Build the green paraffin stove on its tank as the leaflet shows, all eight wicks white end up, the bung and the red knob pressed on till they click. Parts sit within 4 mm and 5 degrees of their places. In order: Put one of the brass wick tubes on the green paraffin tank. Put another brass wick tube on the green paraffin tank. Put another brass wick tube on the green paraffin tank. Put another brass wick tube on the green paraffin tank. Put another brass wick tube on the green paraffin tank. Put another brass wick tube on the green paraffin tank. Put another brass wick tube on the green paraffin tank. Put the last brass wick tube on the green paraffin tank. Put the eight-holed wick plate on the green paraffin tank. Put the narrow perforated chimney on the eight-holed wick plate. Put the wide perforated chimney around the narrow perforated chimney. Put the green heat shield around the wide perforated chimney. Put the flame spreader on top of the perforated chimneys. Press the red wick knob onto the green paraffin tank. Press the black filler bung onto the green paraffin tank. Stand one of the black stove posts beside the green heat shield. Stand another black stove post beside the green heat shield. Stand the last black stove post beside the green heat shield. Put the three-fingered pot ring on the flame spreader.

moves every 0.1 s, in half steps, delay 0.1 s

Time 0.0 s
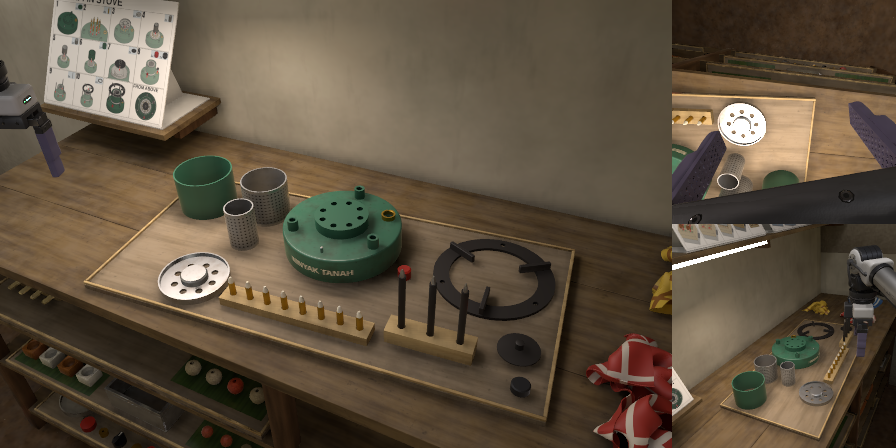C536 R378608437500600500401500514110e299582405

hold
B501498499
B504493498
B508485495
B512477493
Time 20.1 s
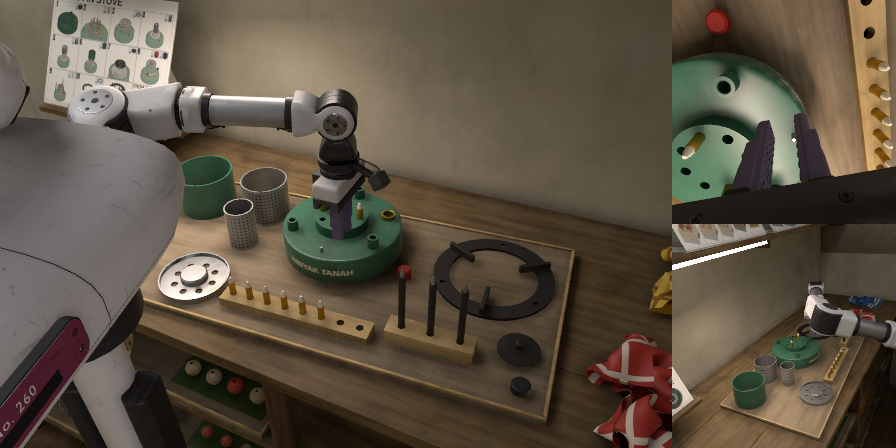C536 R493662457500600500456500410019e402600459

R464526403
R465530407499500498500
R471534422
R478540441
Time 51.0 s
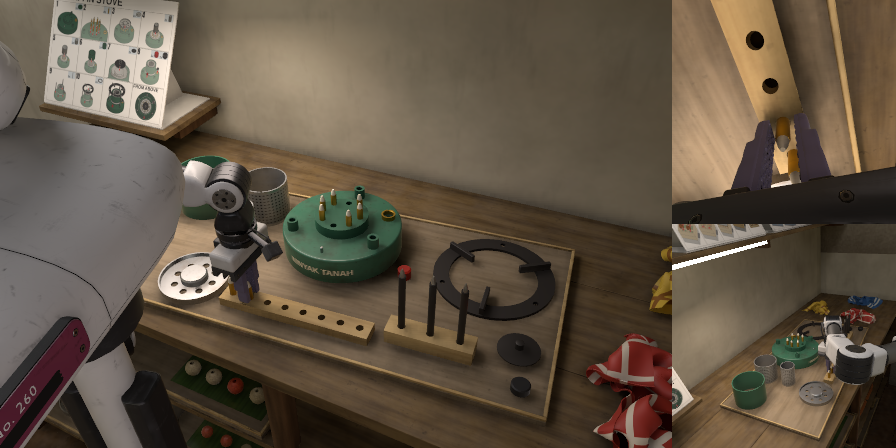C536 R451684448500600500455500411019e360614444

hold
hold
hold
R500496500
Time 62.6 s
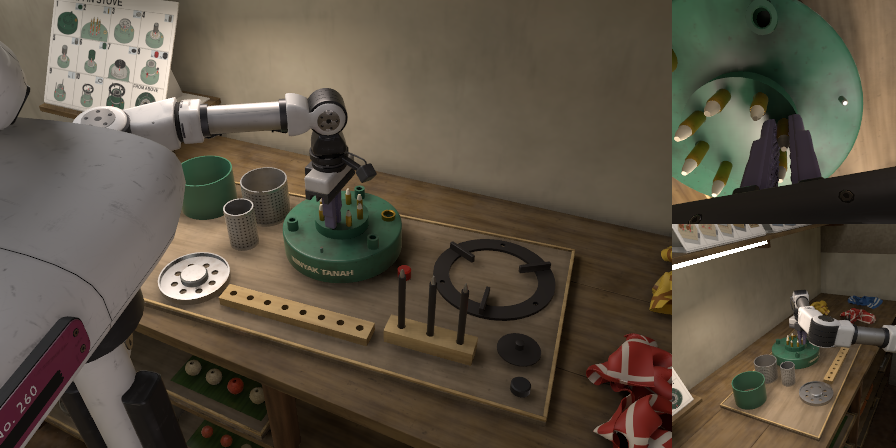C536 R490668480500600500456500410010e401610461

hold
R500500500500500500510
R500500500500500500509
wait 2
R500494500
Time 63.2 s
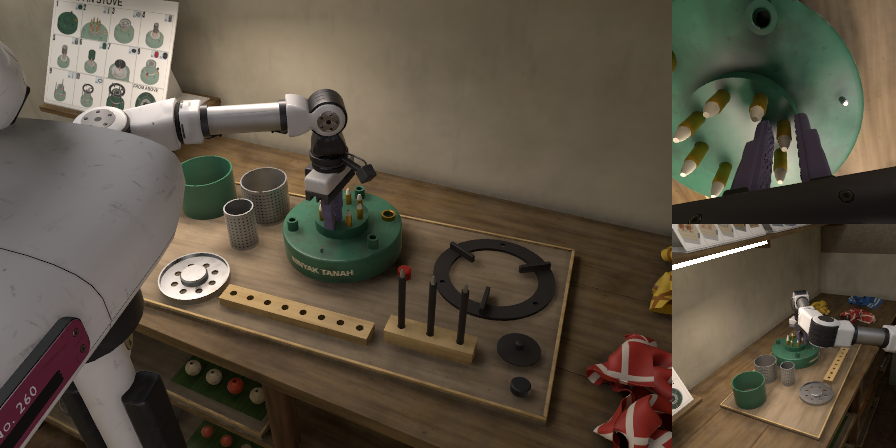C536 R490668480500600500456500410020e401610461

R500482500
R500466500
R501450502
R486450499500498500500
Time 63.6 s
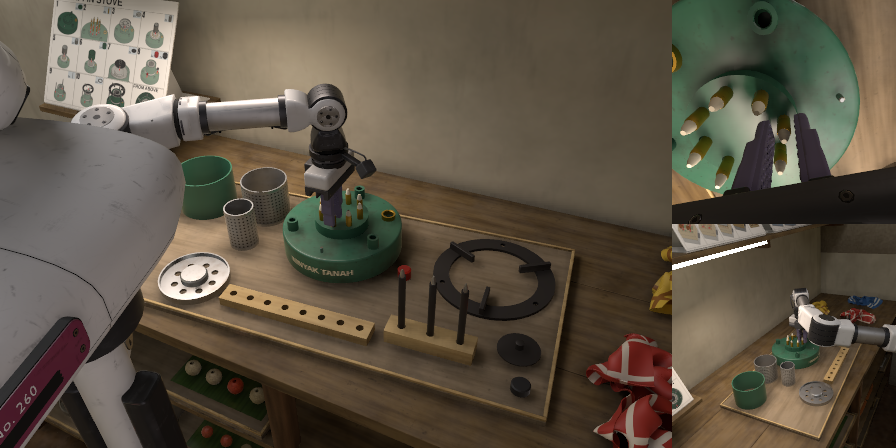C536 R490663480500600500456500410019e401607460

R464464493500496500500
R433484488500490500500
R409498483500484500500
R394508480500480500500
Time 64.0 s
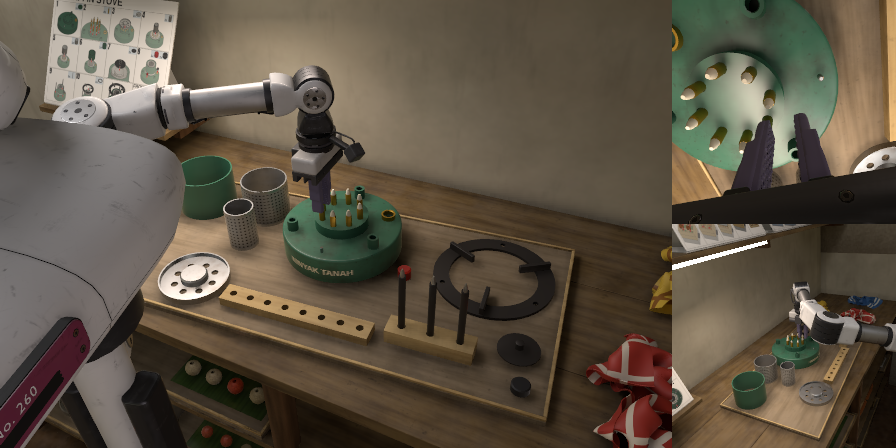C536 R480657478500600500460501408019e389604457

R391514480498478501500
R391516480498478501500
R390516478498478501500
R389516479500478500500
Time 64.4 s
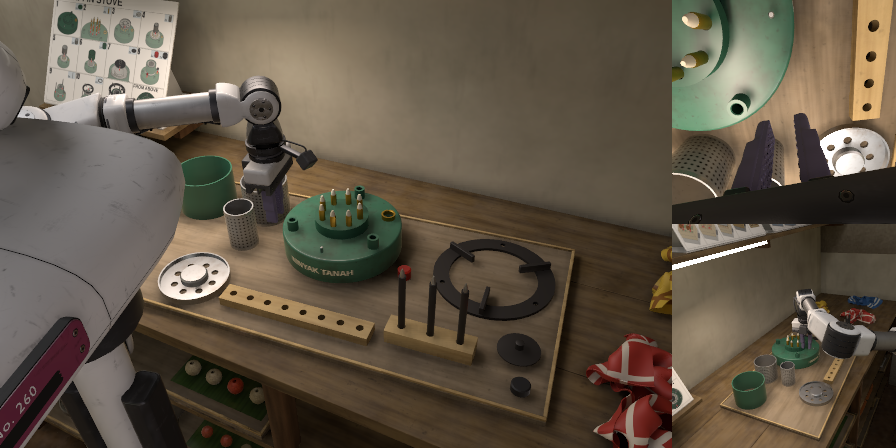C536 R458660474500600500475500403019e368604447

R389516479500478500500
R391518480498478501500
R394520480498478501500e419518424
R405524483498480501500e432522431
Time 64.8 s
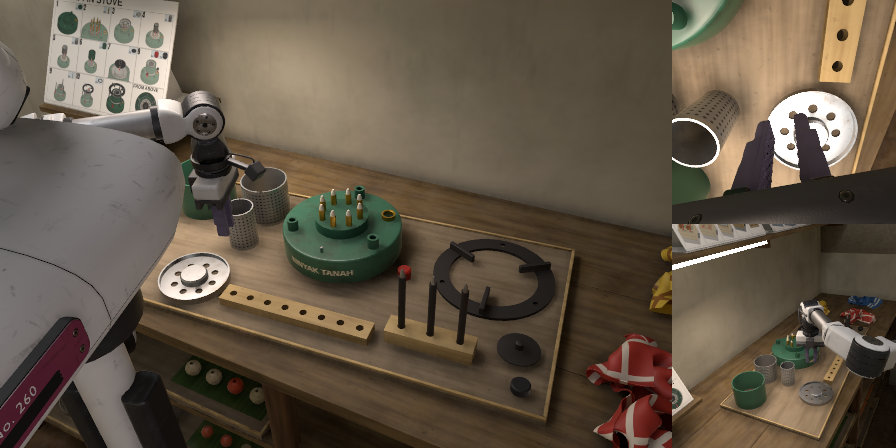C536 R437663470500600500489500401019e353605435

R425530486500486500500
R452534489
R478532494
R495524499
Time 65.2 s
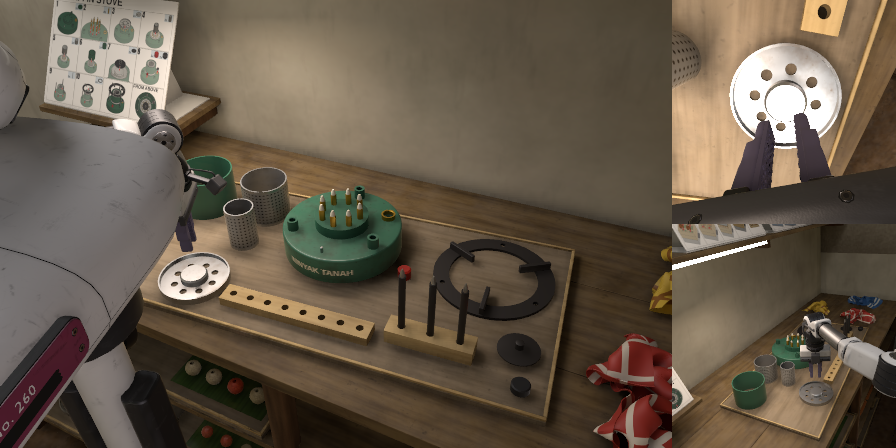C536 R421669467501600500499500400019e342610423

R501514502
hold
R500502500
hold
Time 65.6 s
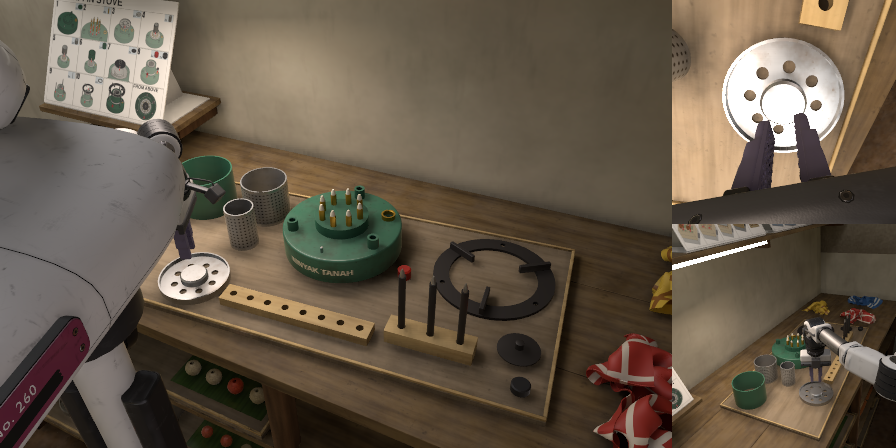C536 R421673467500600500499500400019e341612423

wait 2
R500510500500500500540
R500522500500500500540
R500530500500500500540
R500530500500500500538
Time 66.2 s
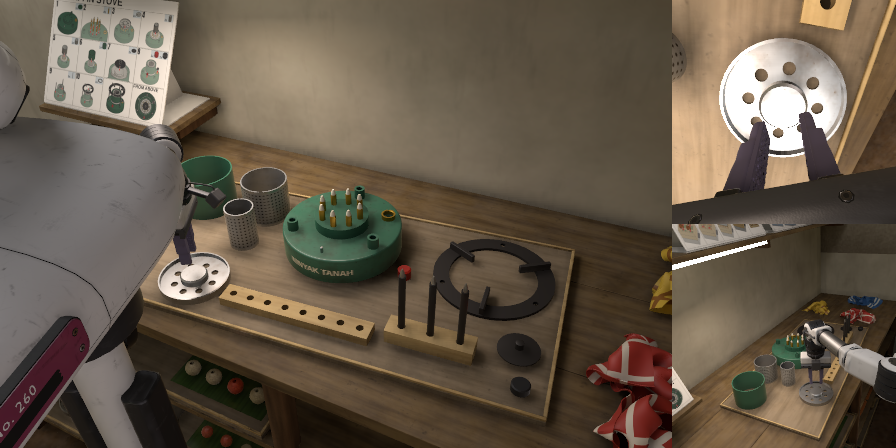C536 R421676467500600500499500400042e341613423

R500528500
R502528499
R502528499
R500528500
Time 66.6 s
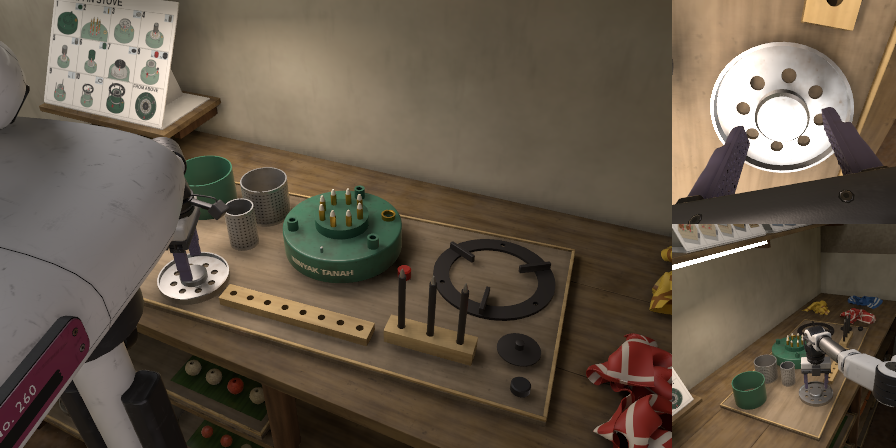C536 R421682467500600500499500400066e341616424

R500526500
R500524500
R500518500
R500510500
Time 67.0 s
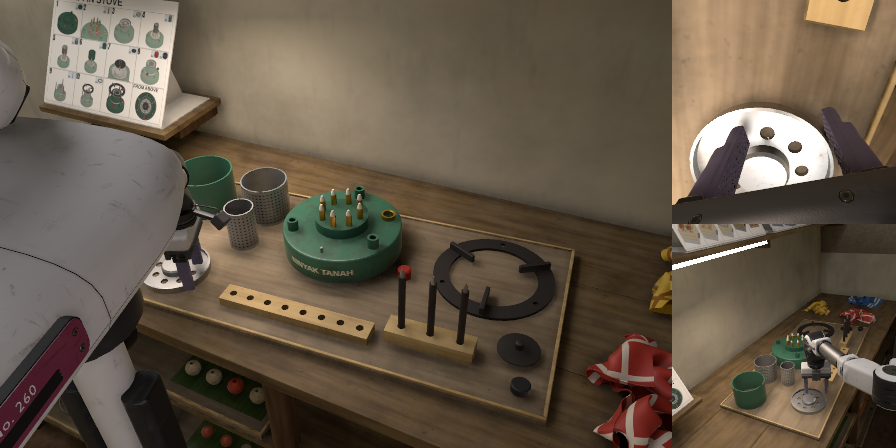C536 R421687467500600500499500400066e341619425

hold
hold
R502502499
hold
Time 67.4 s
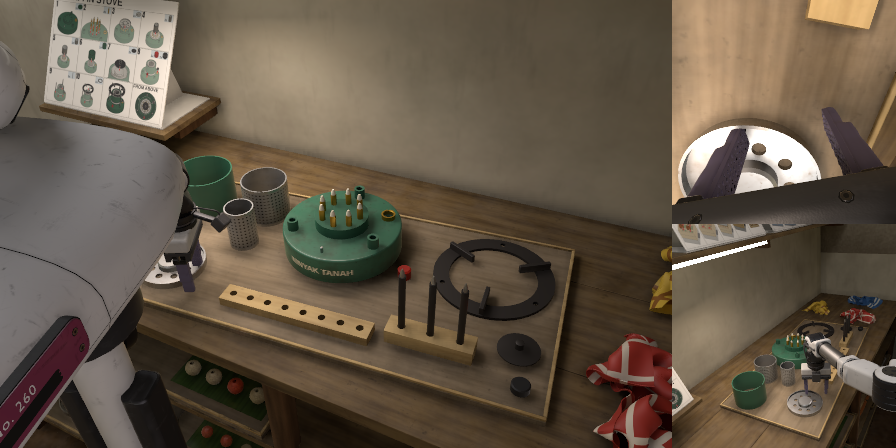C536 R420688467500600500499500400066e341619425

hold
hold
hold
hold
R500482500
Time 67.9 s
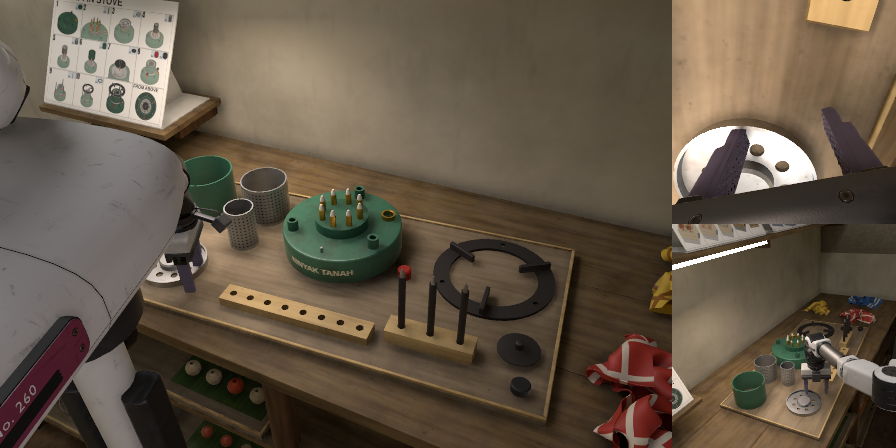C536 R421688467500600500499500400066e341619425

R497464502
R483456514500504500500
R467462531500510500500
R451474547500514500500
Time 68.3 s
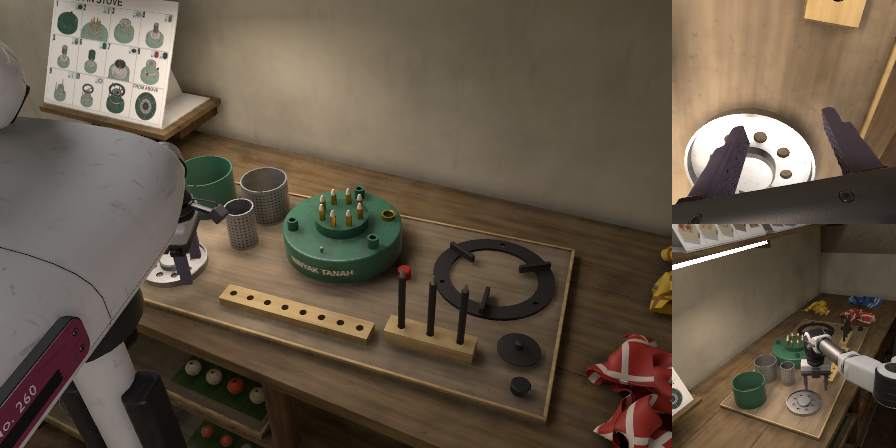C536 R419681469500600500497500400066e340615423

R443488554498516501500
R452504544500514500500
R467516531500510500500
R485518513
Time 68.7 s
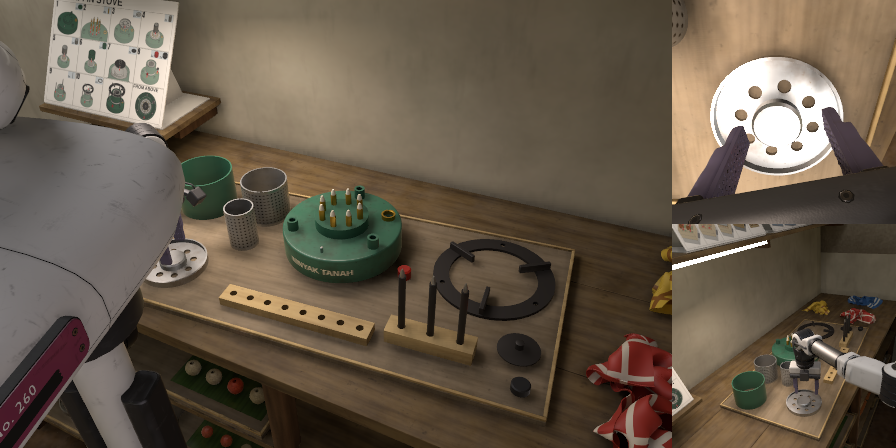C536 R409679478500600500487500401066e339616421

R496512505
hold
hold
R500500500
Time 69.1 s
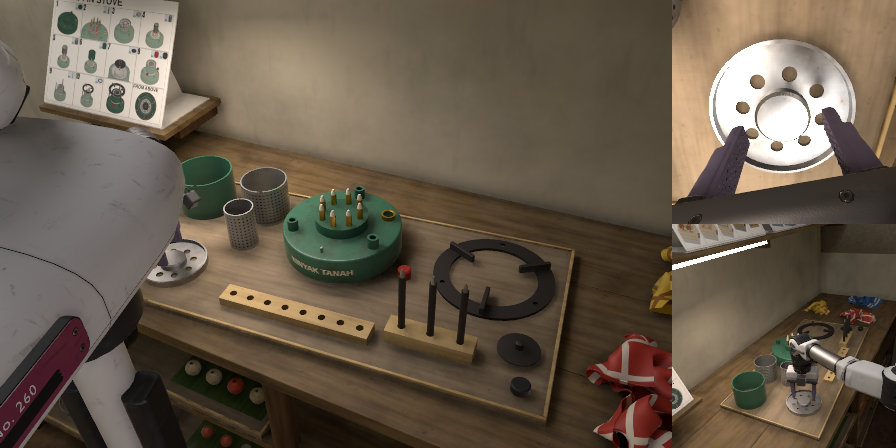C536 R407681480500600500485500401066e339617421

hold
R500502500
R500508500
R501516502
R501524502
R500528500
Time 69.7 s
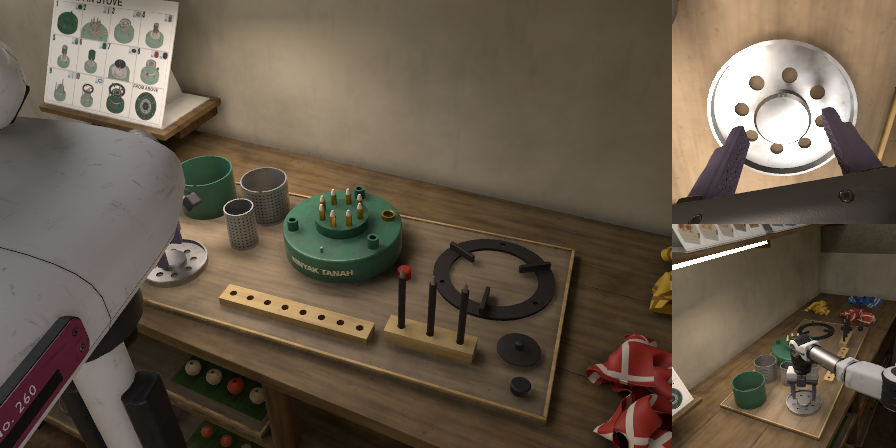C536 R407684480500600500485500401066e339619421

R499522498
R500512500
hold
R500502500
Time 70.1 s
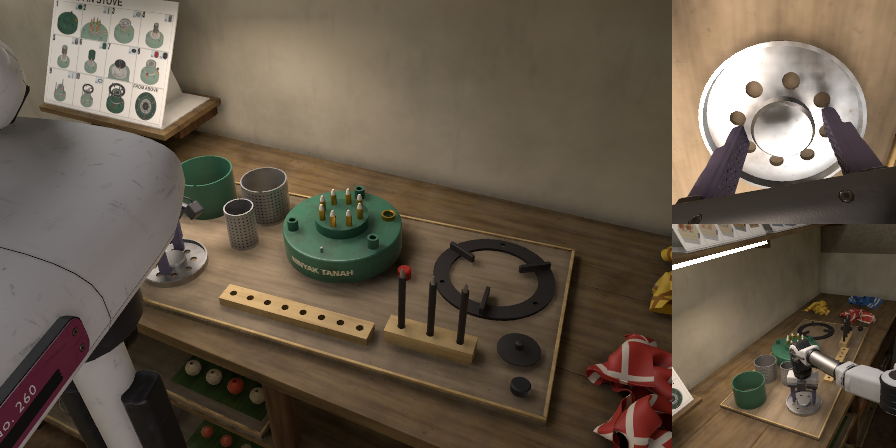C536 R407688480500600500486500401066e339620421

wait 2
R500500500500500500460
R500500500500500500460
R500500500500500500460
hold
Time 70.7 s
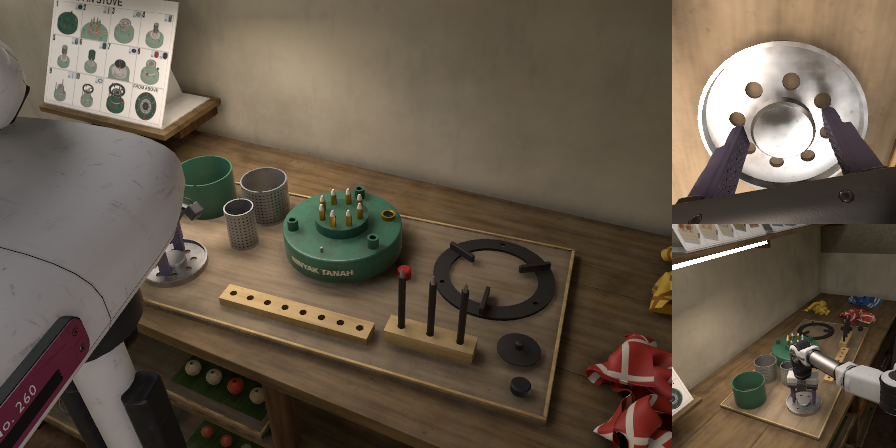C536 R407688480500600500486500401059e339620421

R500500500500500500460
R500500500500500500490
R500496500500500500490
R500492500500500500490
R500480500
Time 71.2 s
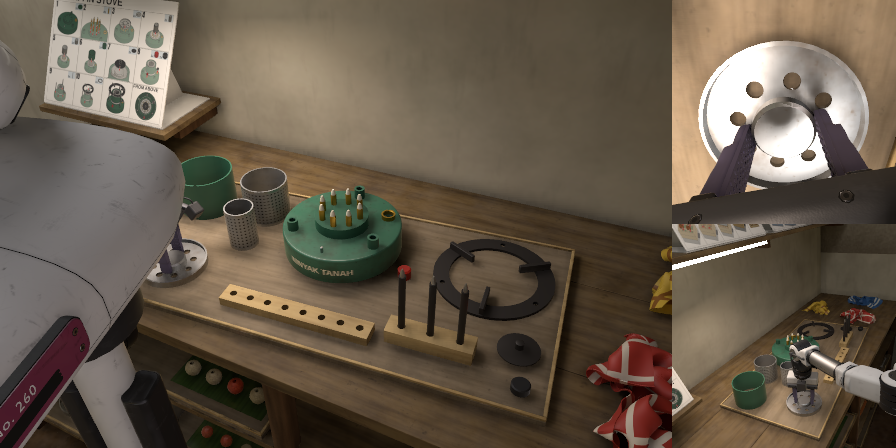C536 R407687480500600500486500401053e339620421

R500466500
R504444502e502480499
R511420503500498500500
R531408505
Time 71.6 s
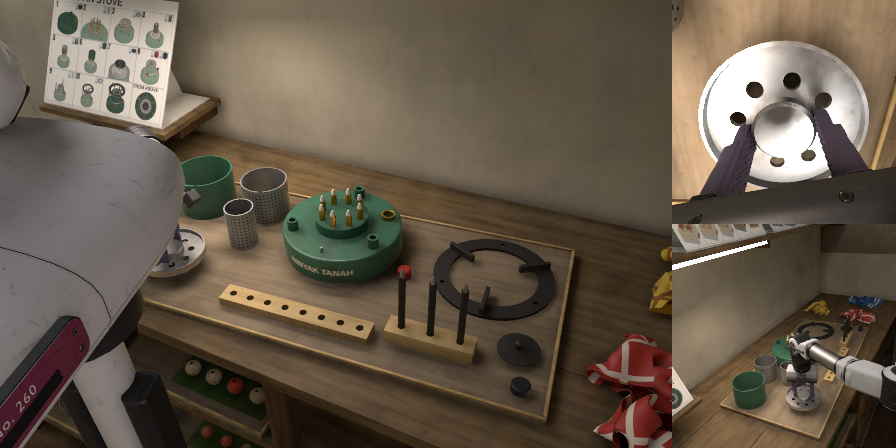C536 R408679480500600500486500401053e339617421

R555410507500496500500
R579424509500496500500
R594440510500494500500
R604454512
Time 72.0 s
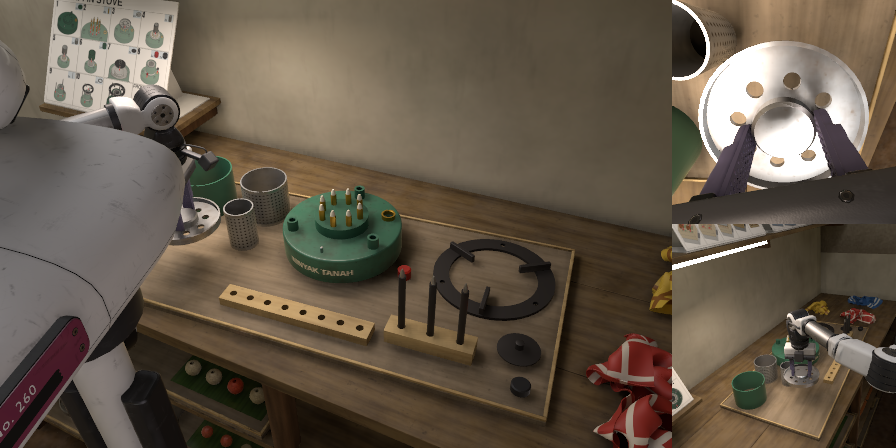C536 R421661481500600500488500401053e345608427

R611466512500496500500
R614476513500496500500
R614484513501494502500
R614486513500494500500
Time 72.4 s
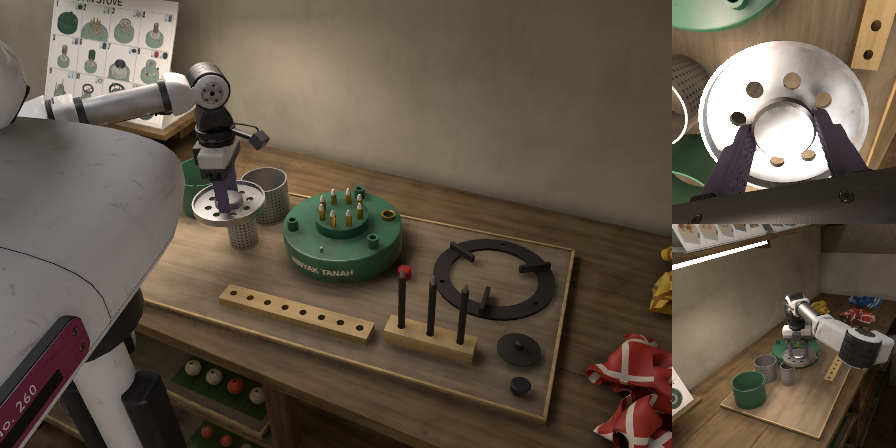C536 R444655484500600499492499400053e361602441

R614486513502496499500
R614486513502496499500
R614486513502496499500
R613488511500494500500
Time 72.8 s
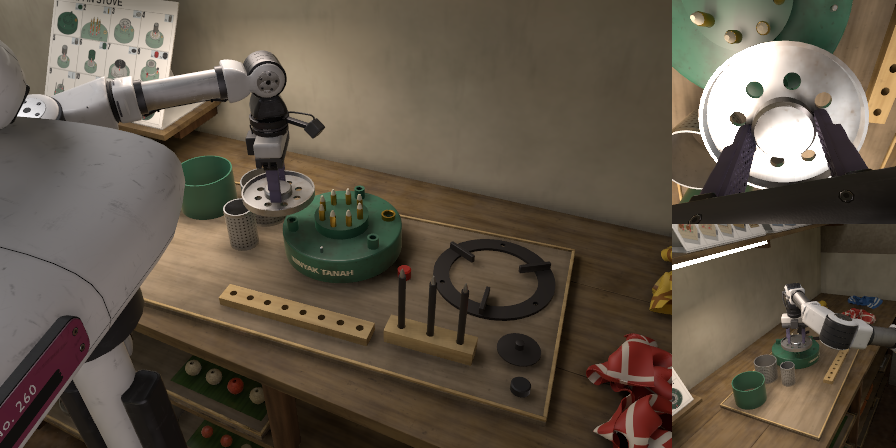C536 R471652486500600500496500400053e386599454

R611490512
R599498512502496499500
R579510509
R550522506
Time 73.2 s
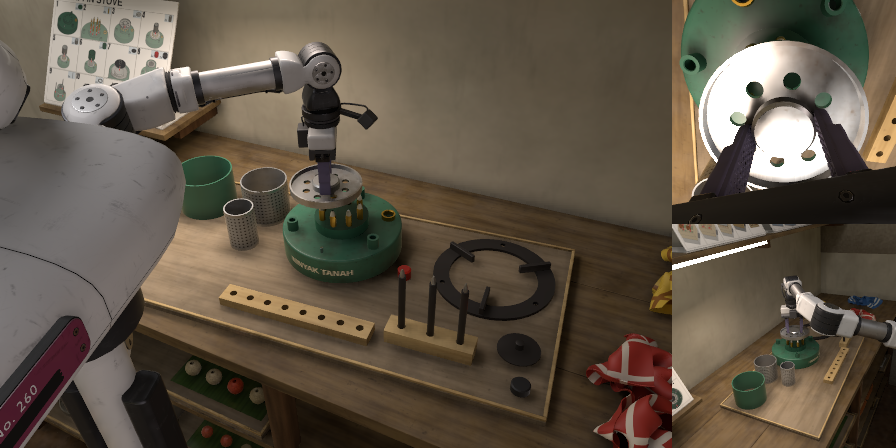C536 R491651488500600499499499400053e406600459

R521530504
R503526501
R499514498
R500504500
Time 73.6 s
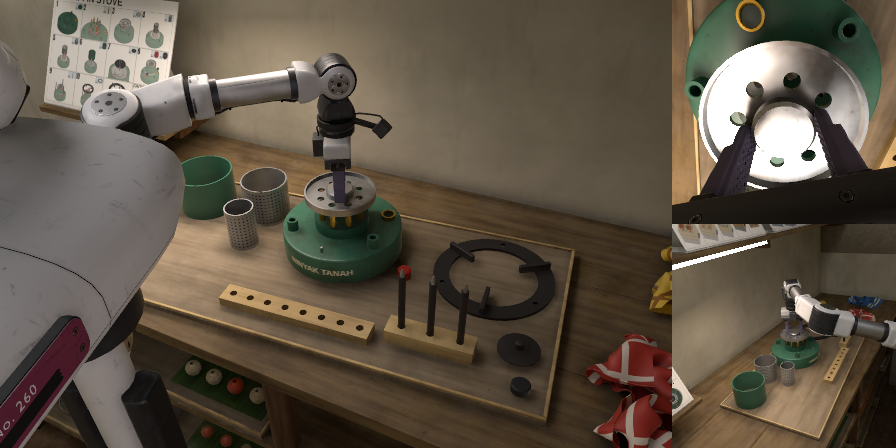C536 R494657489500600500499500400053e408602460

hold
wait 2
R500502500
R500508500
R499518498
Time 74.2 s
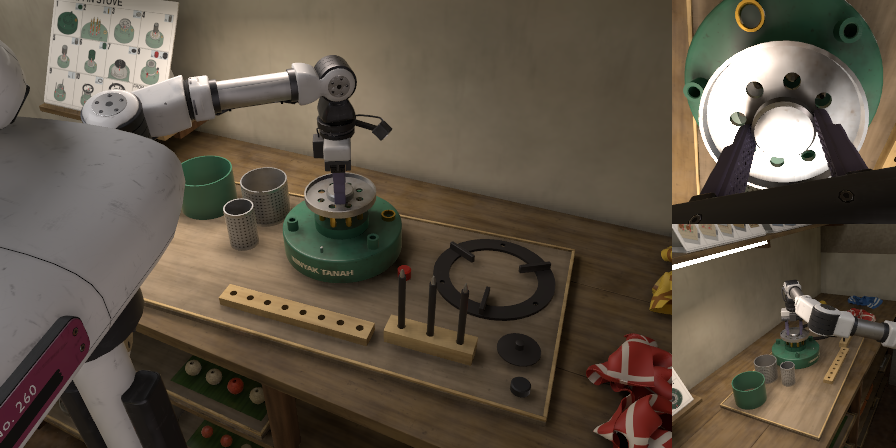C536 R494658489500600500499500400053e408603460

R499526498
R500530500
R500530500
R500526500
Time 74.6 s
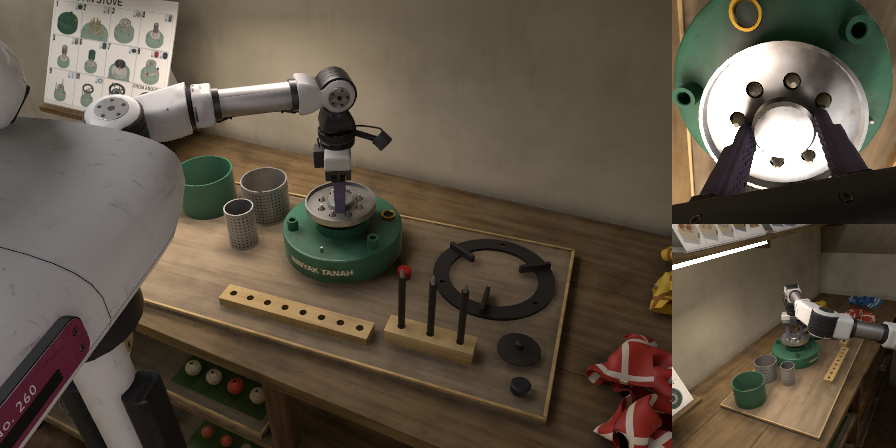C536 R494664489500600500499500400053e408605461

R499520498
R499512498
R500506500
hold
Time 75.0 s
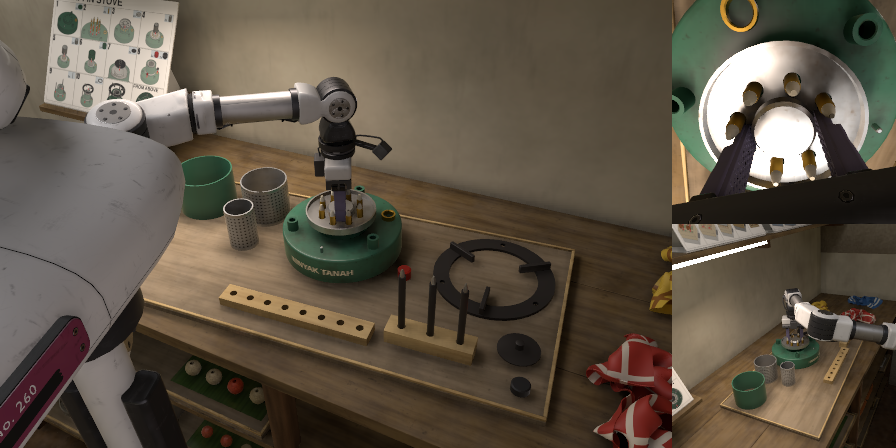C536 R494667489501600500499500400053e407607461

hold
R500502500500500500510
R500502500500500500505
hold
hold
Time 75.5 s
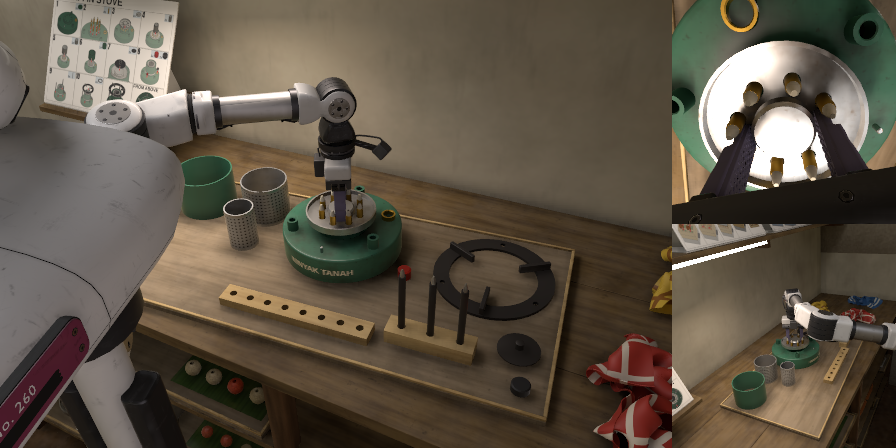C536 R494667489501600500499500400053e407607461

hold
hold
R500494500
R500484500
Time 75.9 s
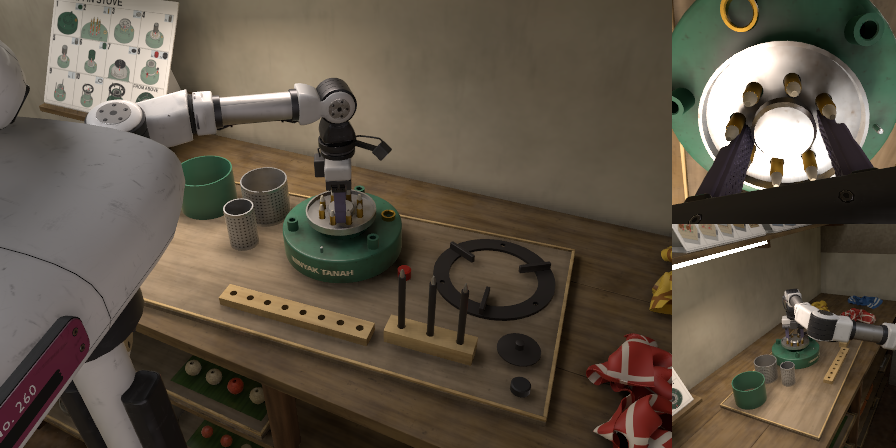C536 R494667489501600500499500400058e407607461

R500470500
R500452500
R488448503
R468454505500496500500
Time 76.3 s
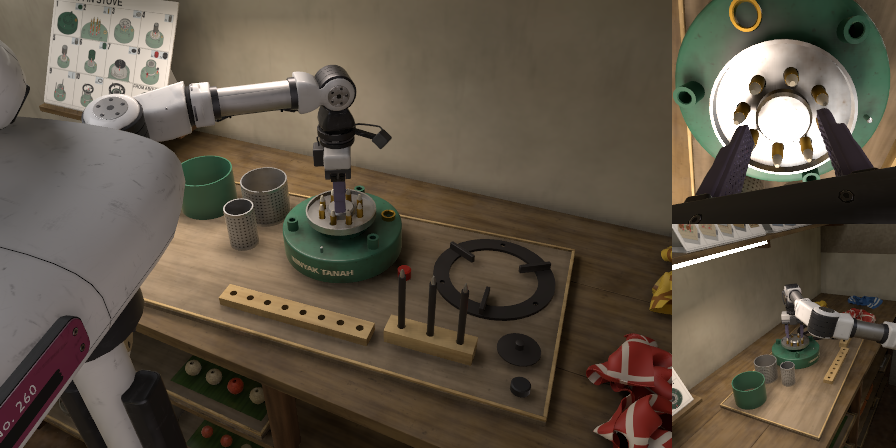C536 R493658489501600500499500400058e407603460

R441468509500492500500
R416478511500488500500
R402484515500486500500
R400488514498484501500
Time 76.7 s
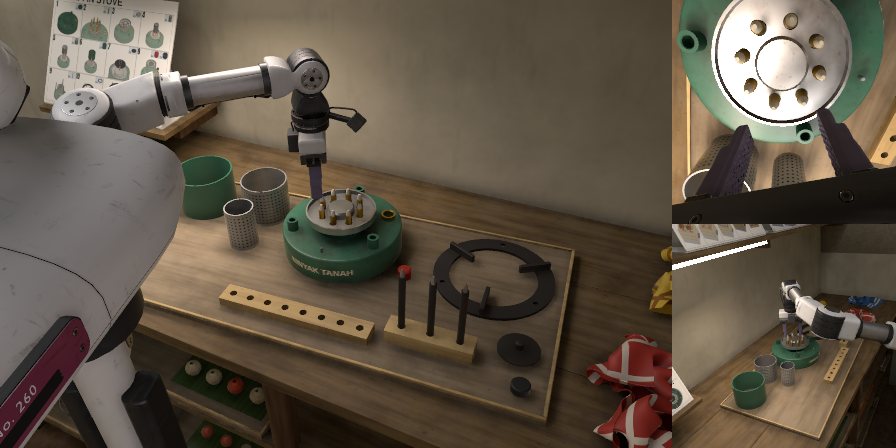C536 R478653491501600500506500400058e393600457

R399490512498484501500
R399492512500484500500
R397492513501484502500
R401494513499484503500
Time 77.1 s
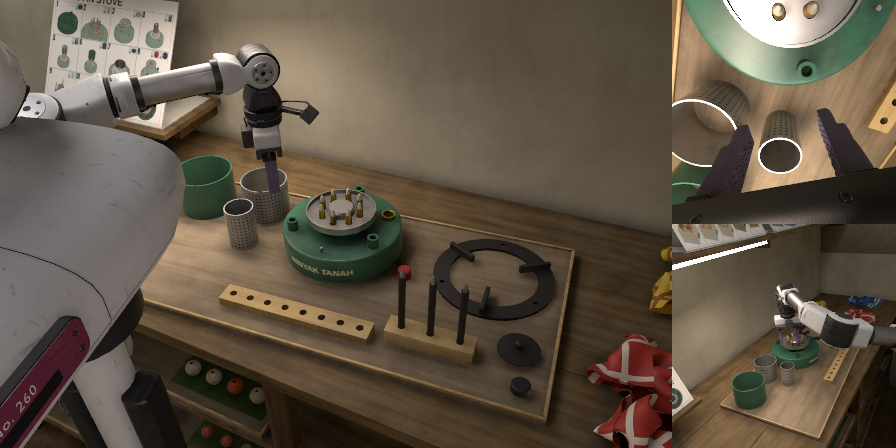C536 R456651494501600500518500402058e377598450

R415502512498488501500
R433514509500492500500
R457522506
R482528501
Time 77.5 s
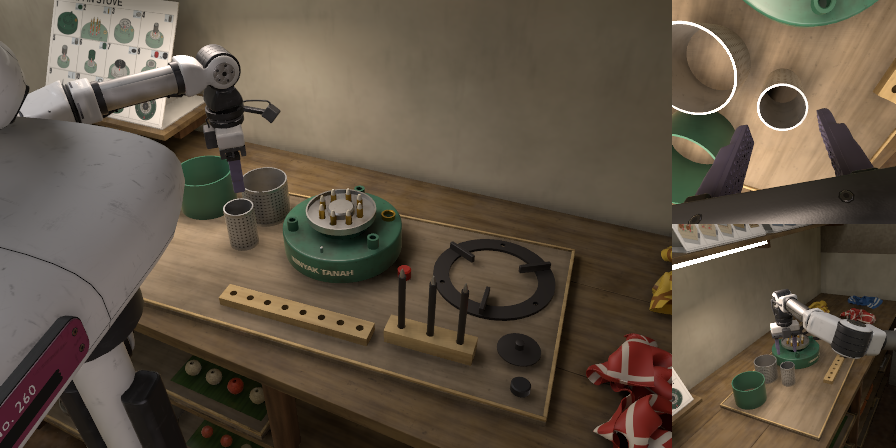C536 R442653496500600500524500403058e367600445

R497524499
R500514500
hold
R500502500
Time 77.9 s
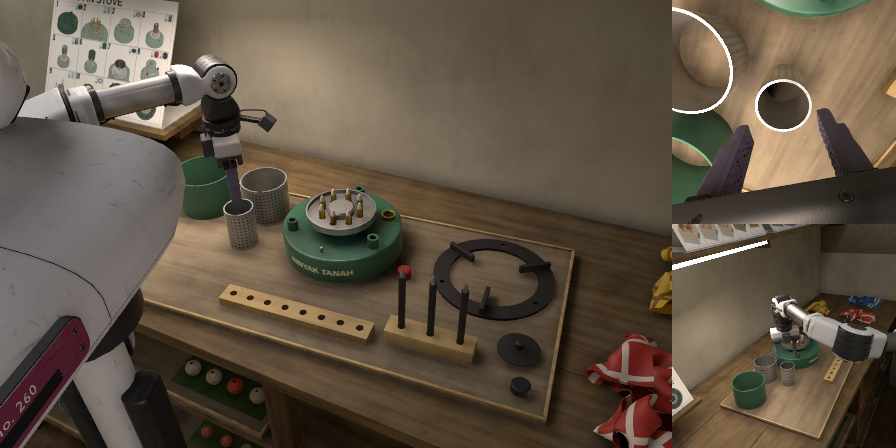C536 R442656496500600500524500403058e366601445

hold
hold
hold
R500512500500500500522
R500526500
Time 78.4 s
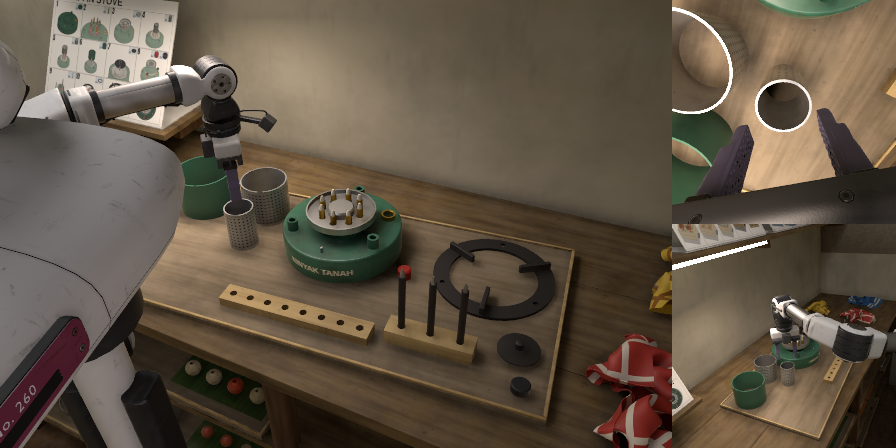C536 R442657496500600500524500403058e366601445

R502532499
R502530499
R502532499
R500534500
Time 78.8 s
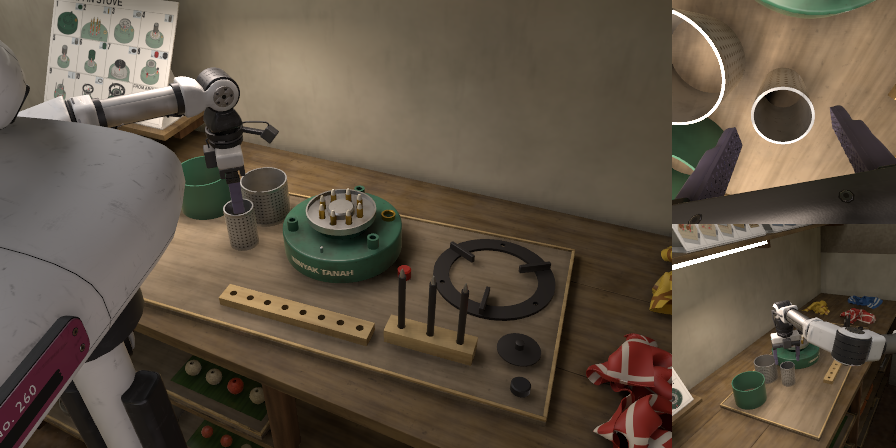C536 R442663496500600500524500403080e366604446

R502542499
R502548499
R500536500
R500518500
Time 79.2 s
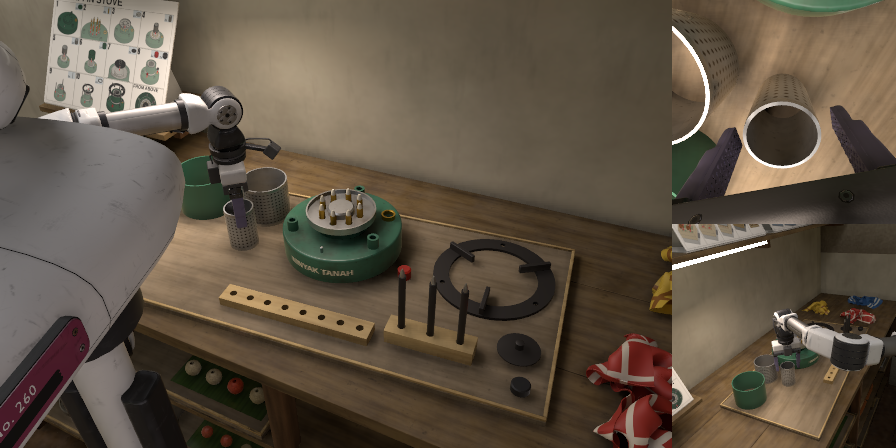C536 R442673496500600500524500403080e366608447

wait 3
R500500500500500500460
R500500500500500500460
R500500500500500500460
hold
